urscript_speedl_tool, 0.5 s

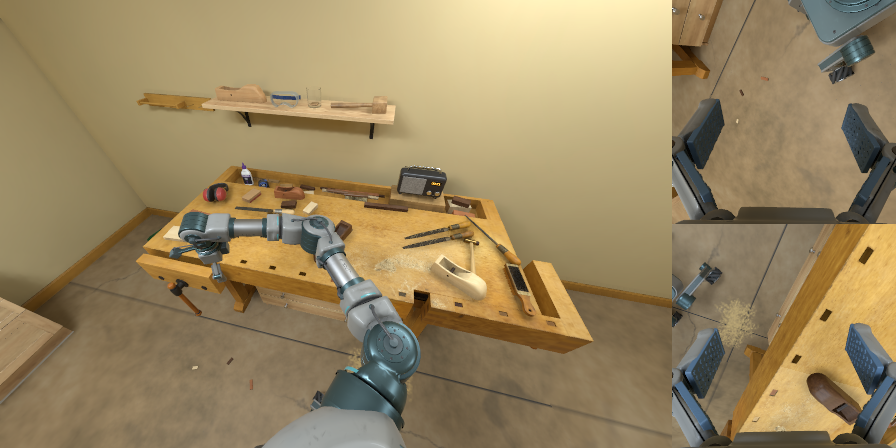R -381 636 439, -7 99 13, -28 -15 95, 96. L -231 979 -209, 10 82 57, 34 51 -79, 94. Base. Head -55 45. Camera 1791, 0 70 71, 100 0 0

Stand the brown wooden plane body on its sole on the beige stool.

speedl(in_tool([-0.265, 0.182, 0.139, -0.34, -0.12, 1.90]), a=5) # right
rq_move(0) # right
speedl(in_tool([0.001, -0.001, 0.000, 0.00, 0.00, 0.00]), a=5) # left
rq_move(5) # left
set_base([0.000, 0.000, 0.000])
set_head([0.00, 0.00])
